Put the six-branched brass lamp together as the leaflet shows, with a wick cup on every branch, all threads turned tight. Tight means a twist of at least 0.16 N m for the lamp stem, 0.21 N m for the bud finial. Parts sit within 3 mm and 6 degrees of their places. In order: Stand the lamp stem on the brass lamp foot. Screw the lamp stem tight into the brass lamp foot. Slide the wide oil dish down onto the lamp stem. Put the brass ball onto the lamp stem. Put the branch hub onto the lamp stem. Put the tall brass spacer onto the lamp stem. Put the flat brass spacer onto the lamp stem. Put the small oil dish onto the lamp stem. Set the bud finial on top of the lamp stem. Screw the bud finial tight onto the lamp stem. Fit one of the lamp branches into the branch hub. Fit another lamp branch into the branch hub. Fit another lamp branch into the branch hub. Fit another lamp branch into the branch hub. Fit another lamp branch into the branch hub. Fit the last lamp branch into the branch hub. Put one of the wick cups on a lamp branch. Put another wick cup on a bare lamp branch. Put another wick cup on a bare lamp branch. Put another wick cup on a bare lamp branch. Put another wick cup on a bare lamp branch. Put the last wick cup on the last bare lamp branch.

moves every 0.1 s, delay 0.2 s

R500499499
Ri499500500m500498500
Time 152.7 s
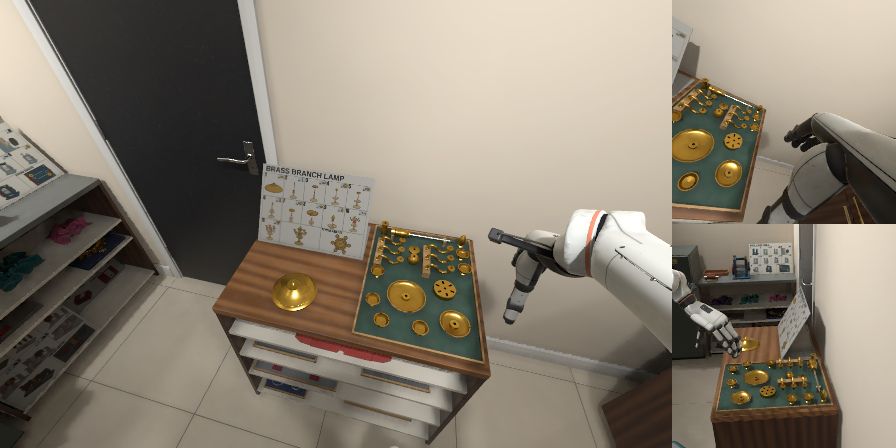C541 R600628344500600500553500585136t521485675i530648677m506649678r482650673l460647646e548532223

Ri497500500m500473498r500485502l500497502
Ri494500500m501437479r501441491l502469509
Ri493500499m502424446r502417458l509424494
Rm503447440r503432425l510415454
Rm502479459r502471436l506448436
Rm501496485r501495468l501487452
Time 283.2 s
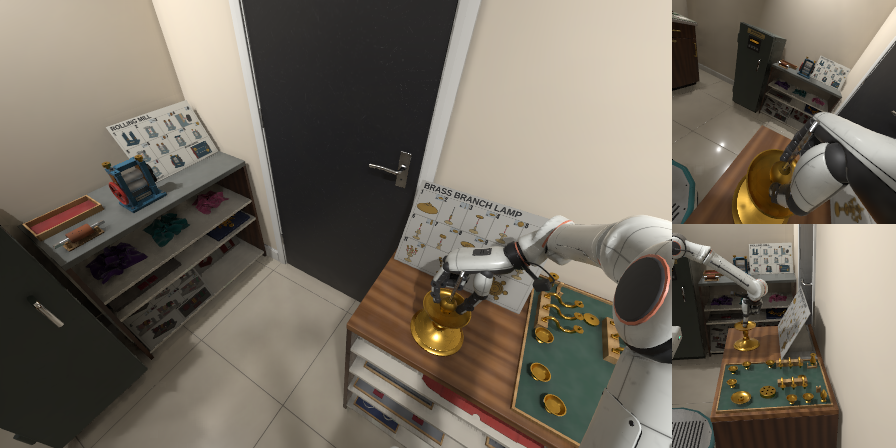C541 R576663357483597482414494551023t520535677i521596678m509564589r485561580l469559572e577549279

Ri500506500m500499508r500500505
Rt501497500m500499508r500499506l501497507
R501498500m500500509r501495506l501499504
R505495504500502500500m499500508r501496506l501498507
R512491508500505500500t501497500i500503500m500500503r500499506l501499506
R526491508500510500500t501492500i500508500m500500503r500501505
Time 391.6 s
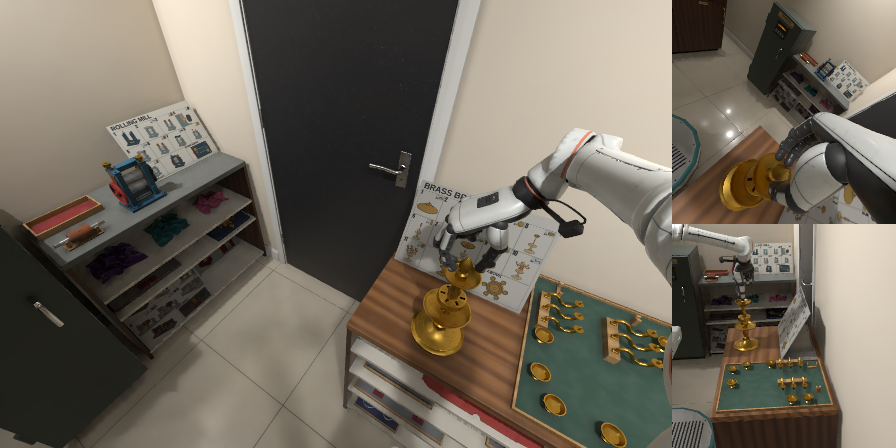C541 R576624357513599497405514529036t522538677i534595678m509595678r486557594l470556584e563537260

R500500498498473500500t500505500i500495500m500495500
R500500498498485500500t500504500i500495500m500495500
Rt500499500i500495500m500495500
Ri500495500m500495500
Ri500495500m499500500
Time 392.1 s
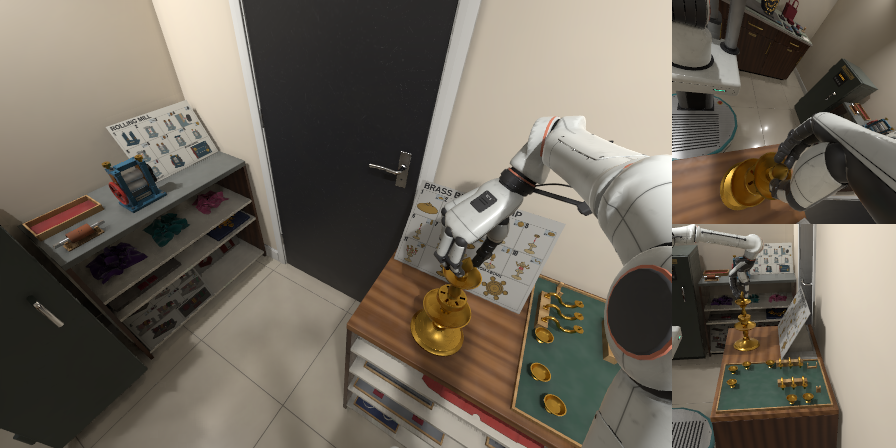C541 R576624357513599505404514474025t522542677i534589678m509589678r486557594l470556584e565542271

Rt500507498i499499499m499499499
Rt500512497i499498498m500497498r500501496l500500497
R500500499500504500500i499498499r500500496l501500496
R499499499500515500500m500496499r500500496l501501496
R499499499500526500500i499496499r500500496l501501496
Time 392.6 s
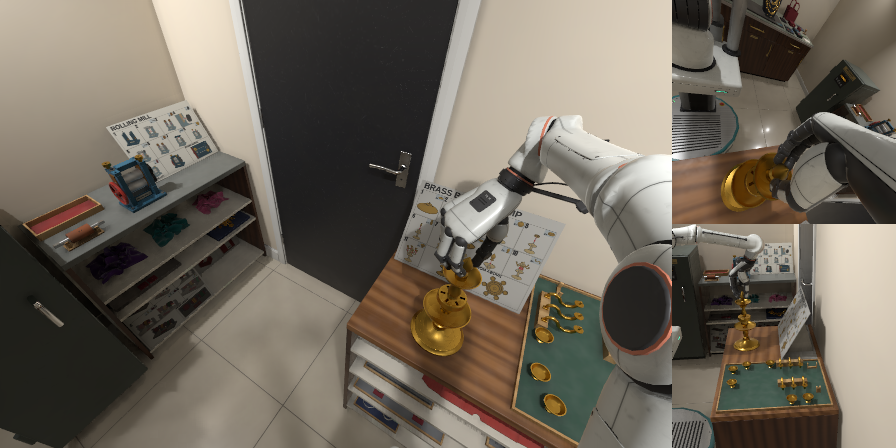C541 R576624357513599503404514474022t521543676i534586678m509586678r486557591l470556583e565542272

R500499500501534500500t501511498r500500496
R500499500502538500500t502512497i499496498m500495498r500501496l500501497
R500499500502540500500t502513497i499495499r500501496l500501497
R500498500502540500500r499501496l500501497
R500498499502538500500t501513497r499501496l500501497
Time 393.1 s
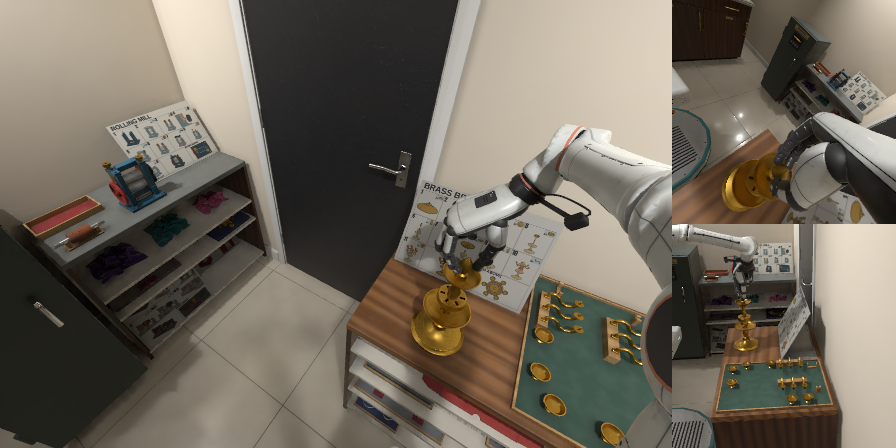C541 R576624357513599494406514530021t522543676i534585677m509586678r486558585l470557577e564538263

R501498499502538499500i499495498l500501497
R501499499502536499500r500502498l500501498
R500498499502534499500
R500498499502531499500
R500498500501529499500m499494498r499502499
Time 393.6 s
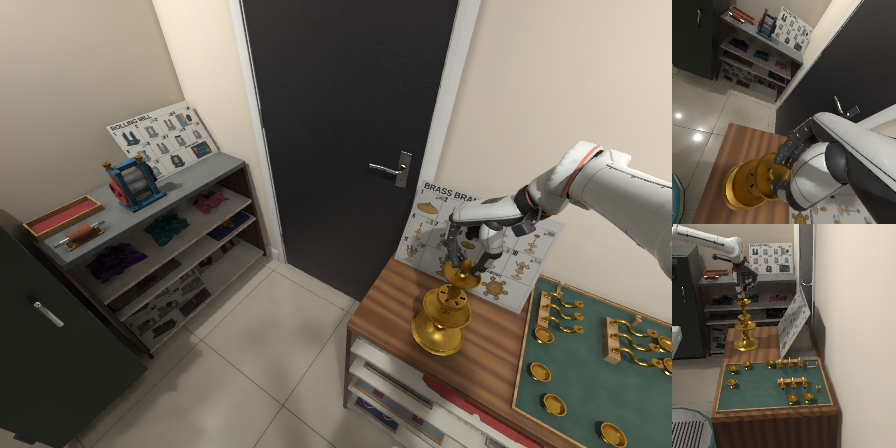C541 R576624357506599487449514585021t521543676i534585678m509586678r486559580l469559573e558533248

R501498499501527499500
R501498499501527498500
R501498499501525498500
R500498500501524499500
R501498499501525499500
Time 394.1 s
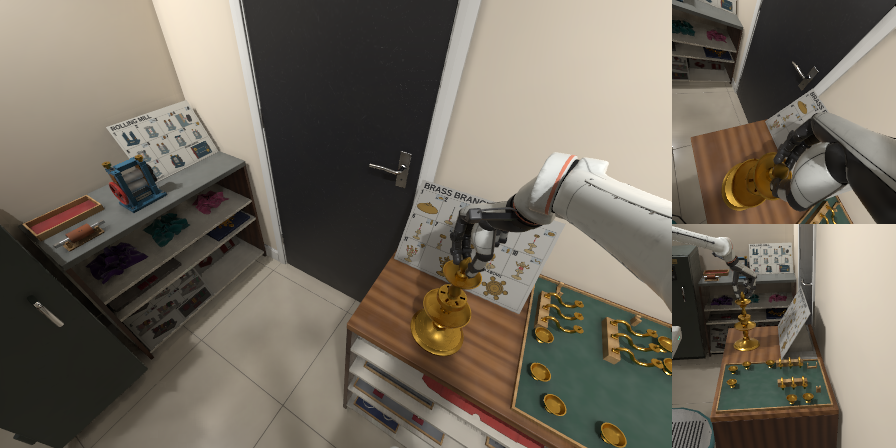C541 R576624357499599486500514599021t521544676i534586678m508586678r485561580l469559572e554531238

R501498499500525499500
R501498499500525499500
R501498499500526499500
R501498499500528498500
R501498499499531498500
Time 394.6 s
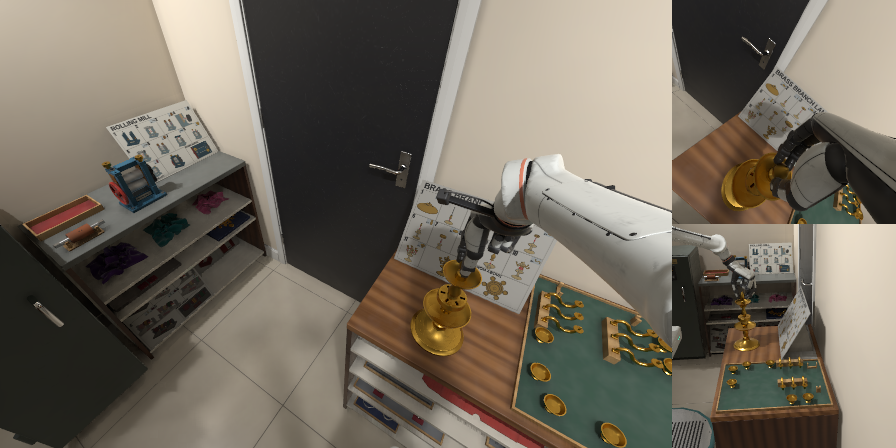C541 R577624357493599489546514588021t521544676i534586678m508587678r485561580l469559572e552531235

R501498498499535499500
R501498498500540499500
R500499497499542499500
R500499497499543500500
R500499497499545500500
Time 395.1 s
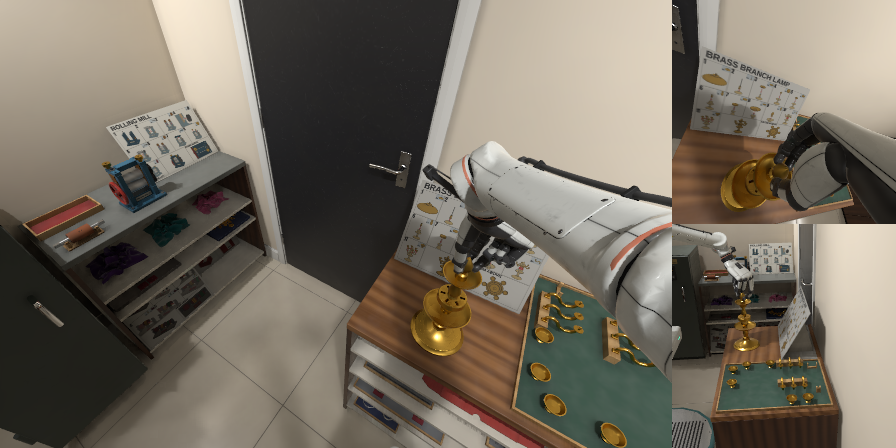C541 R577624357488599496591513540021t521544676i534586678m508587678r485561580l469559572e552532240

R500499497498545500500
R500499497498545500500t503511497
R499499497498544501500
R499499497499545501500
R500499497499544501500
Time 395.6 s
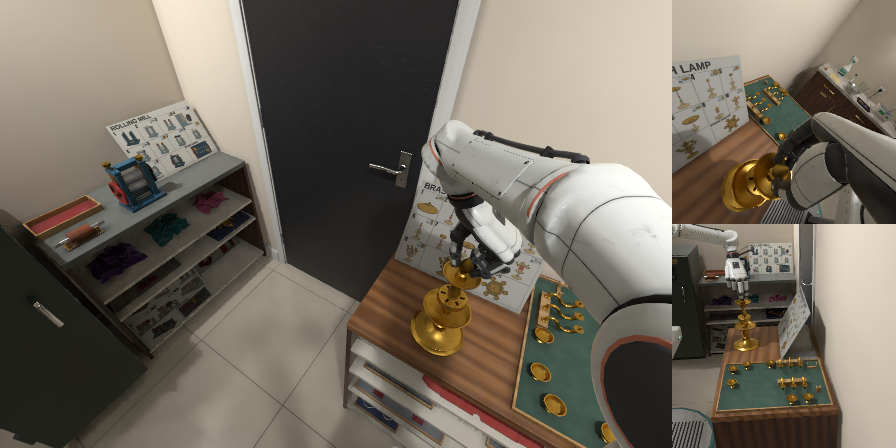C541 R577624357489599507590513458020t520544676i534586678m508586678r485561580l469559572e552535258

R500500497499538501500
R500500498499529501500t504507499i499495499m500497499
R501499498499517501500t502502500i500499500m500501500
Rt502499500i500501500m500503501
R502500499t502499500
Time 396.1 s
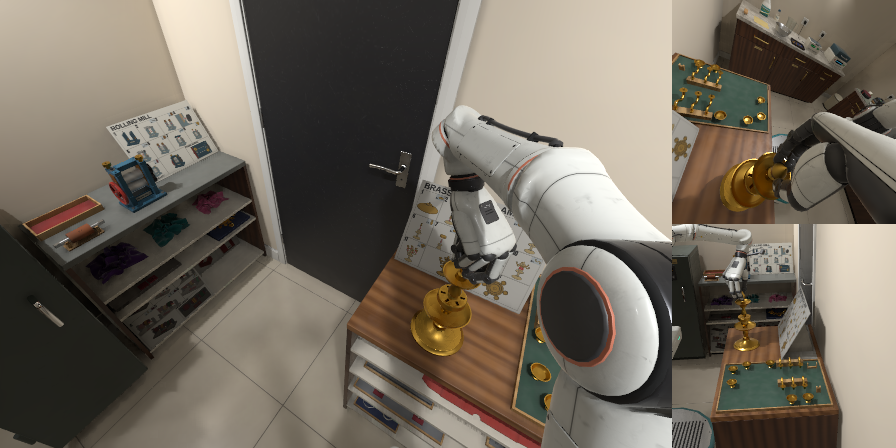C541 R576624357495599513543514411020t517544676i534587678m508584677r485561580l469559572e554542273

Rt502499500i500502500m500503501
Rt501498500i500503500m500503500
Rt502495500i500506500m500508500r500499502l500499502
Rt502495500r500500505l500500504
Rt502498500i499504500r500498505l501498505
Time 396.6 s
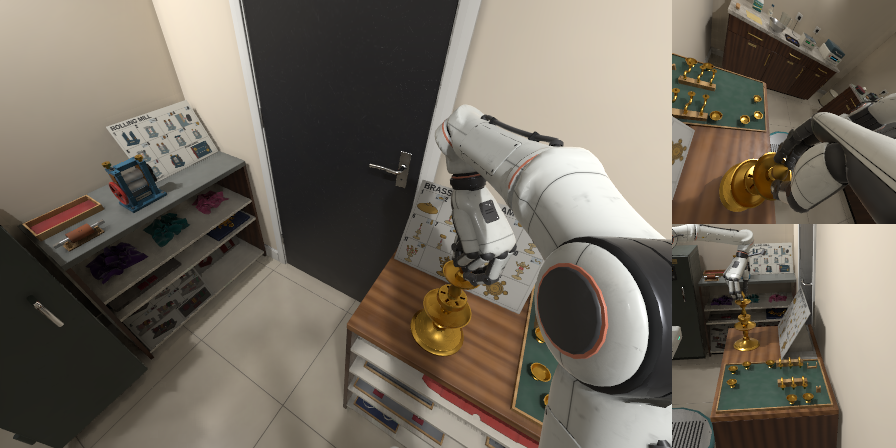C541 R576624357494599512541513410027t519541676i534590678m508589678r485561580l469559572e555543275

R501499498501499500500t501503500i499498500m501498500r500497512l502497510
Rt501506500i500494500m501495500
Rm500495500
Rt500504500i500494500m500494500
Rt500499500i500494500m500494500
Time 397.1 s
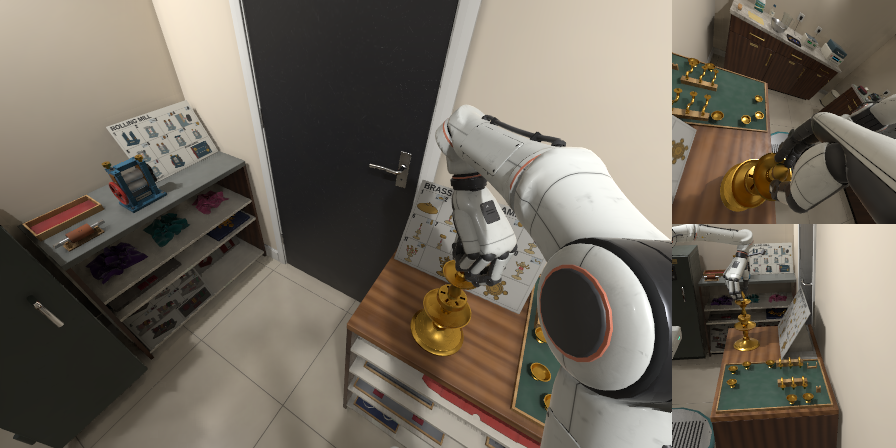C541 R577624357494599513542514410028t521541676i534590678m509591678r486557593l470556584e555542274

Ri500494500m500494500
Ri500499500m500498500
R500499499t501511498i499496498m500497498r500500499l500500499
Rt502523494i498491496m499492496r500500496l500500496
Rt503531490i497485495m499487494l501500496
Ri497485495m499487494r500500496l501501496
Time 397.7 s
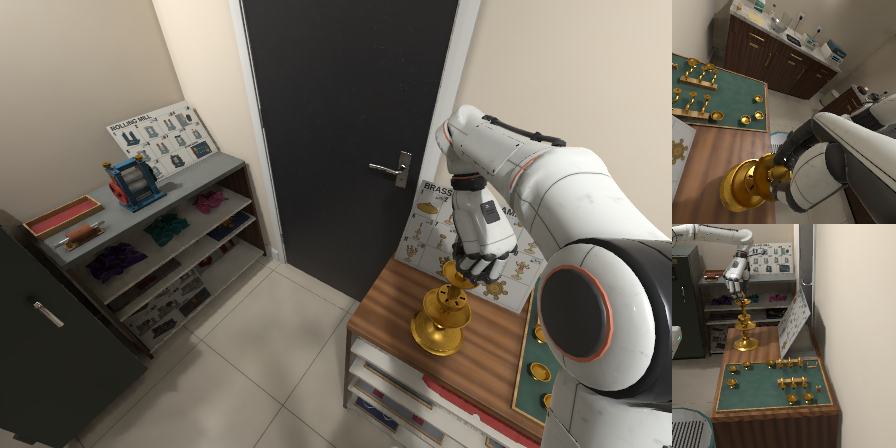C541 R577624357494599513542514410022t521542676i534585678m509585678r486557594l470556584e555542274

Ri497484495m500486494r500500496l501501496
Rr500501496
Rr500501496l501501497
Rt503529490r500501496l500501497
hold
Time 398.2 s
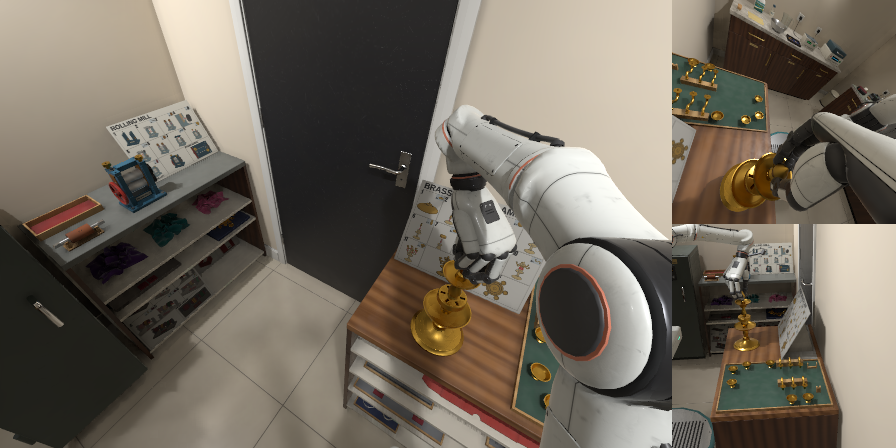C541 R576624357494599512542514410019t521544676i534585678m509585678r486557587l470557578e555542274

Rr500501496l500501497
hold
R501499498500505500500
R500498498500513500500r499502498l500501499
R500498498501520501500
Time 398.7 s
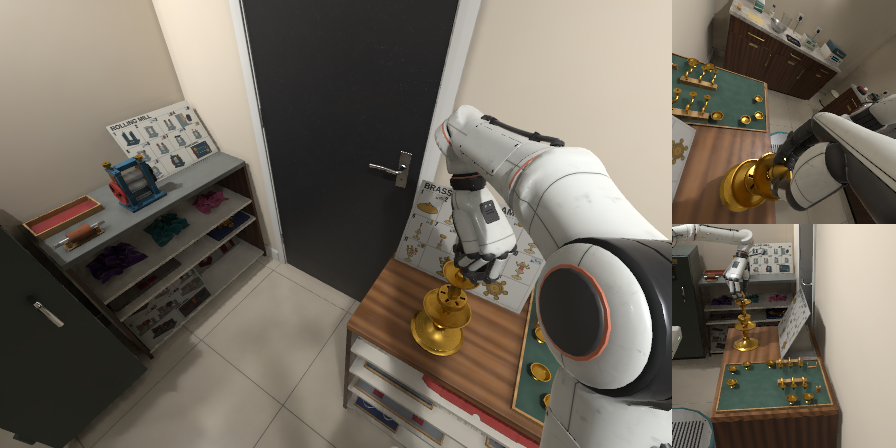C541 R576624357494599512542514410019t521544676i534585678m509585678r486559581l469559573e555542274

R500498498501524501500
R499498498500526500500
R499498498500526500500t508529490i497487495m498485493r500501499
R499499498501526501500
R499498498501526501500t510529490i497487495
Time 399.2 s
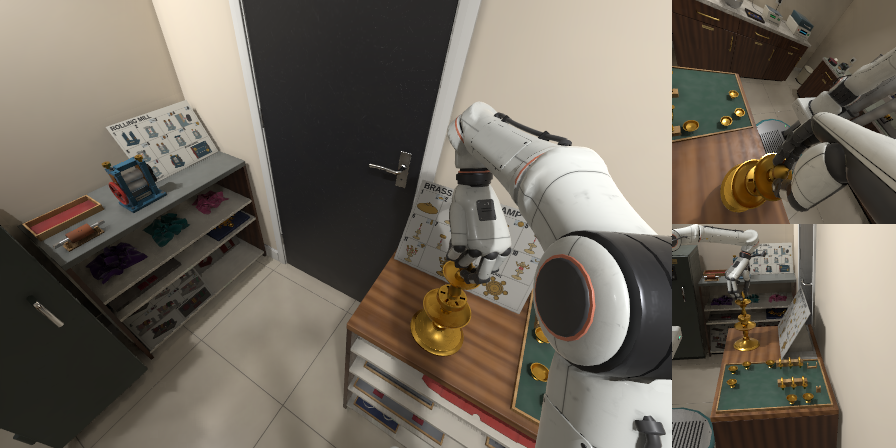C541 R577624357500599513506513401019t517544676i534583678m510586678r485560580l469560572e557545279

R499498498501523501500
R499498498501520501500t513529490
R499498498501513501500
R499498498501505501500
hold
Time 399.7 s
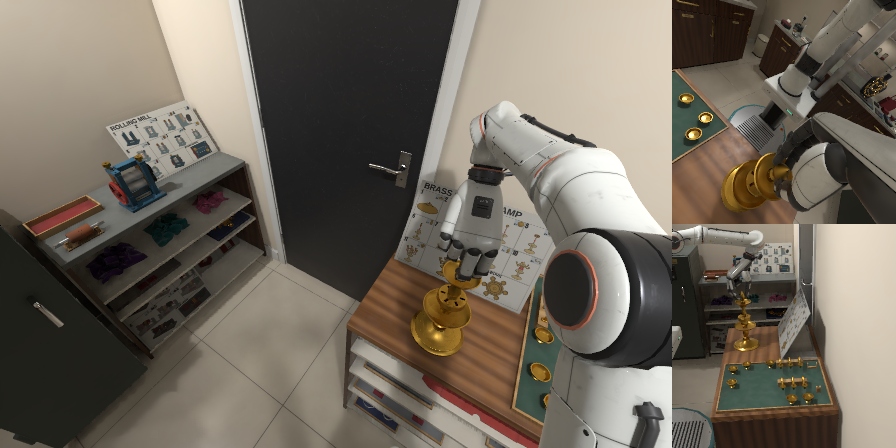C541 R576624357506599512463513408018t515545676i534583678m508585678r486561579l469560572e561546280

Rt515529491i496486495
hold
R499498498501505500500
R499498498501511500500
R499498498501516501500t516529490
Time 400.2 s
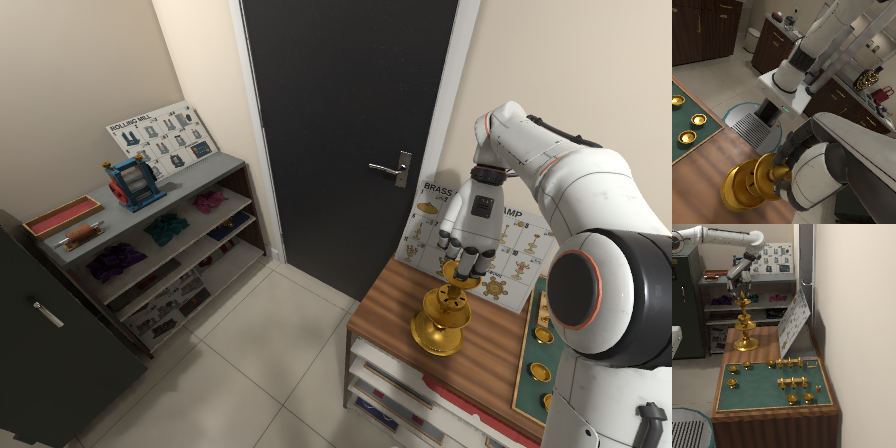C541 R576624357506599512459514410018t516545676i534583678m508585678r486561579l469560572e561546280

R499498498501519501500
R499498498501518501500
R499499499501515501500
R499498498501510501500t518530490i496485494
hold
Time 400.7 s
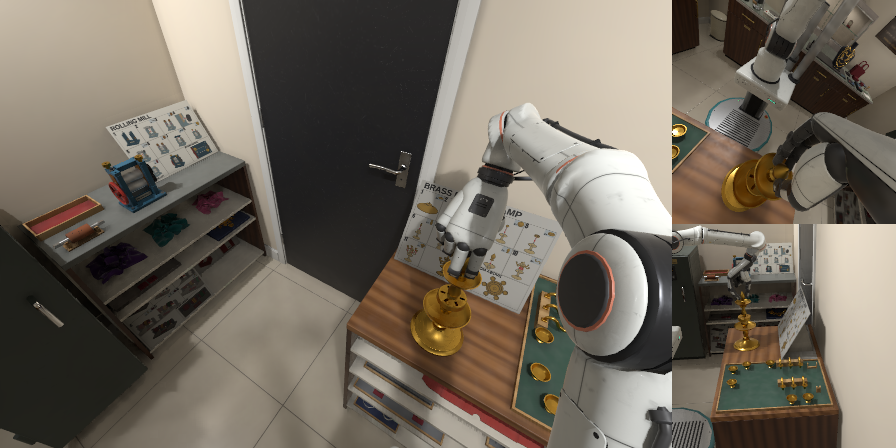C541 R576624357509599510437514424018t516545676i534583678m508585678r486561579l469560572e563546279

hold
R500498498501495500500t515526492i497487495m500487494
R500498498501491500500t507511498i498495498m500495498
R500498498501493501500t499500500i500501500m500501500
Rt499499500
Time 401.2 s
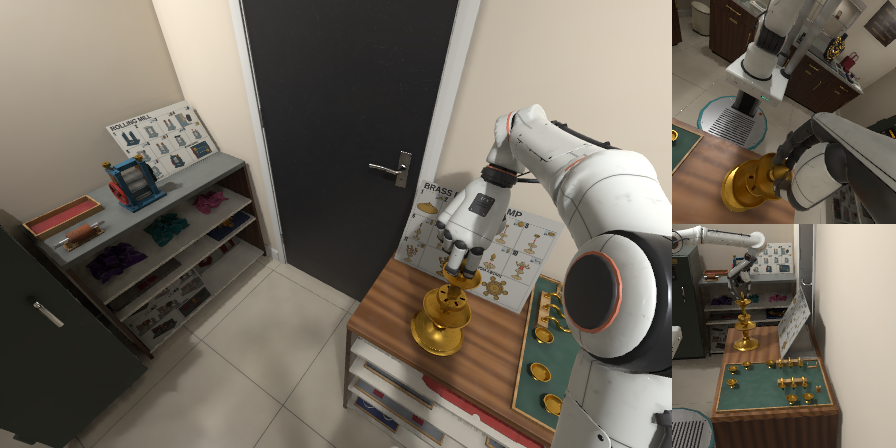C541 R576624357510599510434514426018t516545676i534583678m508585678r486561579l469560572e564546279

Rt499499499i500501500m500502500
Rt500499500i500502500m500502500
Rt500497500i500505500m500505500r500500501l500500501
Rt503493500i500511500m500508500r500499502l500500504
Rt504495500i499509500r500497509l500498505
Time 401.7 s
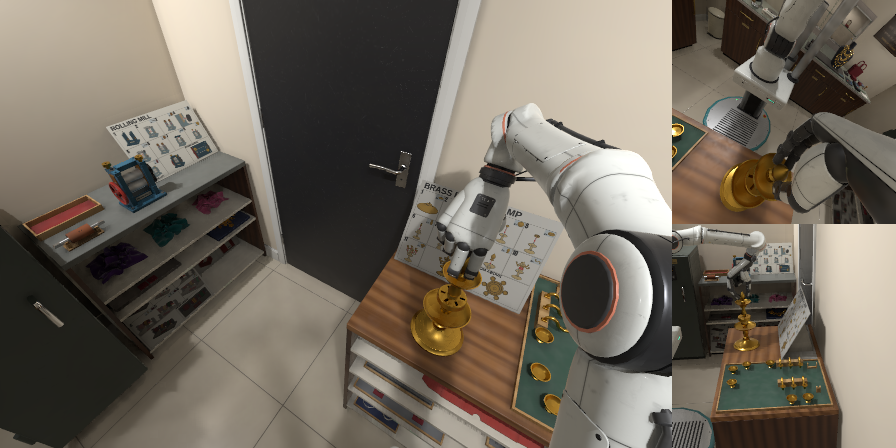C541 R576624357508599511438514423024t516541676i535586678m508587678r486561579l469560572e563546279

Rt504499500i499505500m501503500r500498506l501497508
Ri499500500r500496506l501498505
Rt502502500r500498505
Rl501500502
Rr500500503l501500502
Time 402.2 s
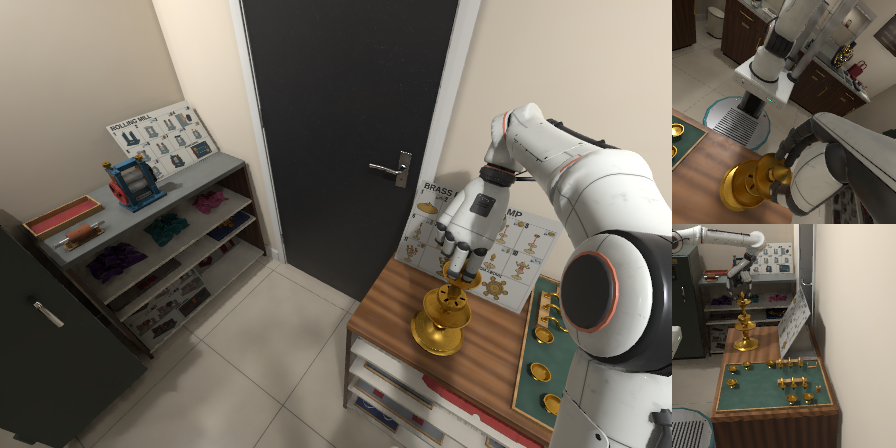C541 R576624357508599511438514423037t520537676i534596678m509595678r486557587l469557580e563546279

Rr500501502l500500502
Rr500501502l500499502
R500498498
R500490498l501499501
R501481498
R506472498500497499500
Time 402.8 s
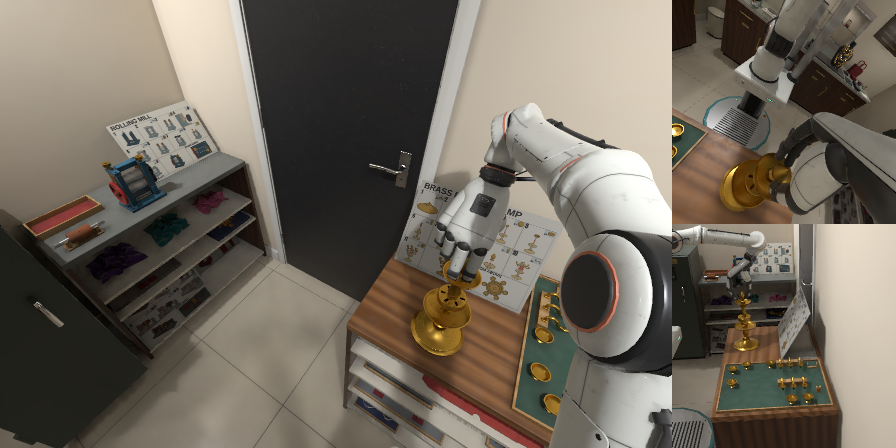C541 R576624357508599511438514423036t521538676i534595678m509595678r486557593l469556584e563546279

R515472496499492499500t500502500i500497500m500497500
R530488490498486500500t500507500i500495500m500495500
R544507485497480499500t500505500i500495500m500495500
R552517483497475499500t500504500i500494500m500495500
R552520484497471498500t500503500i500495500m500495500
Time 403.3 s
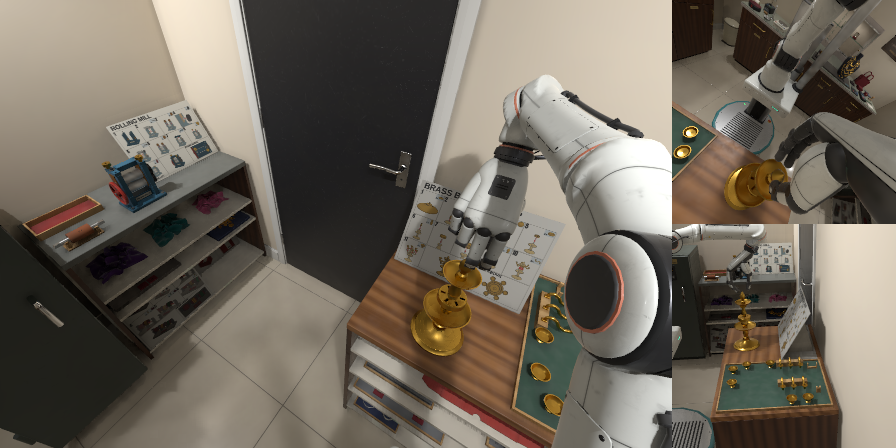C541 R583613355507599512448514416030t521540676i534592678m509592678r486557593l470556584e565546278

R551521486497469497500
R550521488497467497500t500501500m500499500
R549520489498466496500t500505499i500496499m500497499r500501498l500500499
R548519490498465496500t500499500i500499500m500499500r500500501l501500500
R546518492499465496500t500504499i500498499m500498499r500500499l500500499
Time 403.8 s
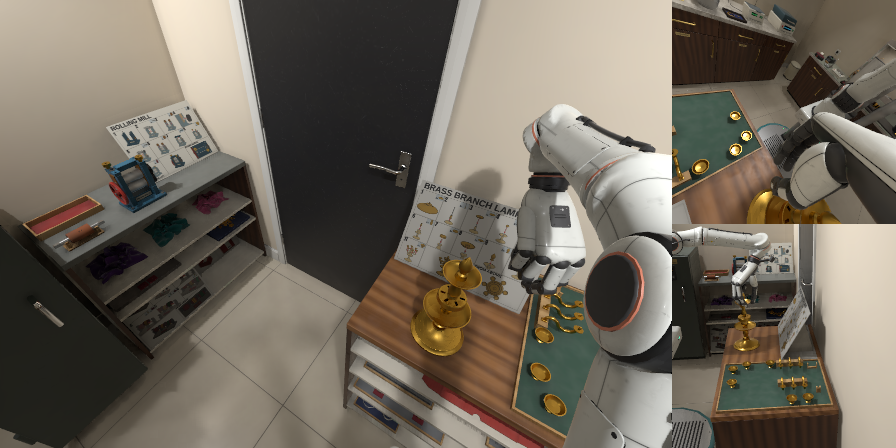C541 R610624348503599511500511401019t521546676i534586678m509586678r486557593l470556584e569546278

R545518494499465496500t500499501i500502501m500502501r500500501l500500501
R545518494500464495500i500502500
R543518495501465495500t500499501
R542517496502465495500
R542517498502465496500
